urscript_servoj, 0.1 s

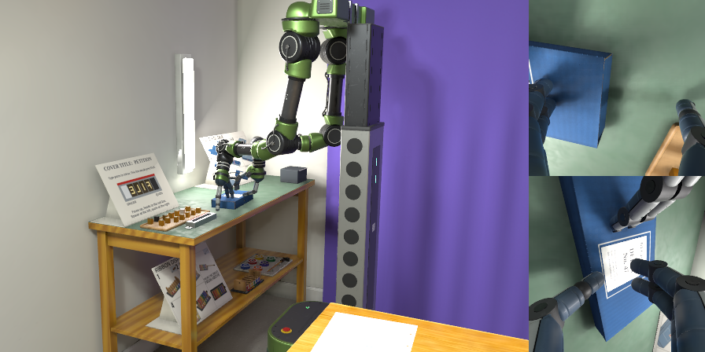R joints -33 -5 95 1 -91 29, 450 -25 64, 62 5 -79, 78 6 62, 28, tips 0 -22 145, 12 23 147, -12 23 147. L joints -21 7 79 -28 -99 -64, 472 105 38, 2 -16 -99, -10 98 -16, 126, tips 0 75 146, 12 -75 146, -12 -75 146. Torso joints 718. Base. Camera -692 2249 618, 40 -90 -19, -91 -41 1
servoj([-0.5845, -0.0958, 1.6582, 0.0163, -1.5875, 0.5122]) # right
rq_move(199) # right
set_thumb([0.000, -0.022, 0.145]) # right
set_index([0.012, 0.023, 0.147]) # right
set_middle([-0.012, 0.023, 0.147]) # right
servoj([-0.3641, 0.1227, 1.3726, -0.4839, -1.7358, -1.1208]) # left
rq_move(0) # left
set_thumb([0.000, 0.075, 0.146]) # left
set_index([0.012, -0.075, 0.146]) # left
set_middle([-0.012, -0.075, 0.146]) # left
set_torso([0.718])
set_base([0.000, 0.000, 0.0000])

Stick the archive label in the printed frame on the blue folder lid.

servoj([-0.5814, -0.0932, 1.6497, 0.0159, -1.5818, 0.5091]) # right
rq_move(191) # right
set_thumb([0.000, -0.026, 0.147]) # right
set_middle([-0.012, 0.023, 0.146]) # right
servoj([-0.3740, 0.1320, 1.3492, -0.4982, -1.7399, -1.1106]) # left
set_thumb([0.000, 0.074, 0.146]) # left
set_index([0.012, -0.071, 0.148]) # left
set_middle([-0.012, -0.072, 0.148]) # left
set_base([0.000, 0.000, 0.0002])
